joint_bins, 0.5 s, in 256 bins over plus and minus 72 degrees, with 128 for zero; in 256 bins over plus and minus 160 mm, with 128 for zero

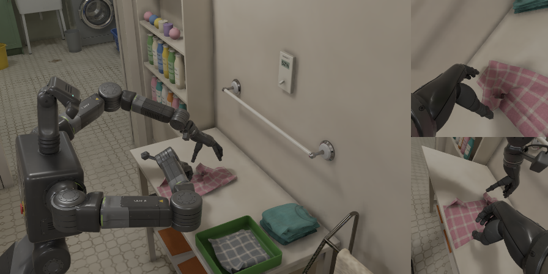R joints 93 25 -91 107 58 -58 50, 489 51 823, -2 8 -100, 75 66 4, 22, tips 15 28 125, 21 66 125, 4 66 125, -12 66 121, -28 67 109. L joints 110 31 -116 76 85 -39 31, 673 155 821, 0 0 -100, -94 35 0, 96, tips 15 12 123, 21 -106 124, 4 -106 125, -13 -107 121, -28 -104 102. Torso joints 185. Base. Camera 1 -1249 1841, 37 78 -50, 90 -44 -2

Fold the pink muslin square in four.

128 128 128 128 128 128 128 59 128 128 128 128 128 128 128 128 128 128 128 128 128 128 128 121 135 137 125 144 131 90 221 128 121 129 128 136 129 128 139 128 128 135 128 129 136 132 128 128 128 128
